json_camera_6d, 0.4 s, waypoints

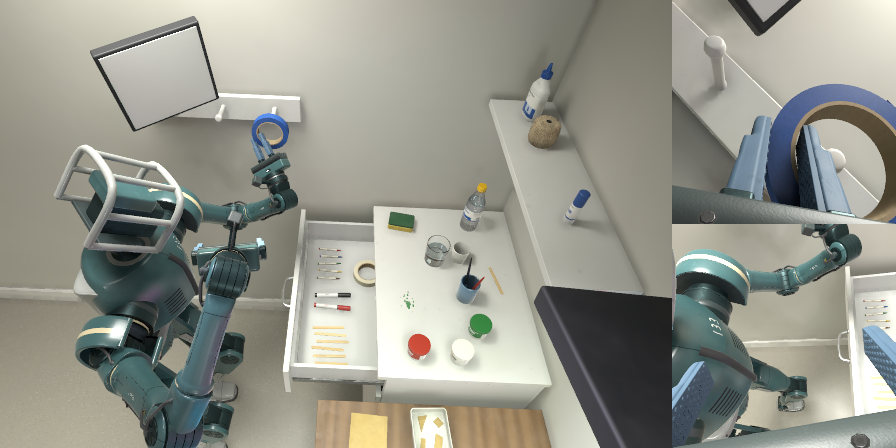R -221 47 954, -20 -19 96, 98 -9 19, 110. L -241 -263 1414, -41 -91 4, 83 -39 -40, 20. Camera 2179, 3 -65 -76
{"right": {"position": [-0.221, 0.047, 0.954], "rotation": [-0.047, -0.977, -0.207, 0.979, -0.086, 0.185], "gripper": 0.110}, "left": {"position": [-0.241, -0.263, 1.414], "rotation": [-0.380, 0.131, -0.915, 0.828, -0.393, -0.400], "gripper": 0.020}}

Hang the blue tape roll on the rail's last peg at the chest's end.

{"right": {"position": [-0.221, 0.048, 0.954], "rotation": [-0.047, -0.977, -0.208, 0.979, -0.086, 0.185], "gripper": 0.110}, "left": {"position": [-0.240, -0.282, 1.434], "rotation": [-0.367, 0.125, -0.922, 0.828, -0.406, -0.386], "gripper": 0.000}}
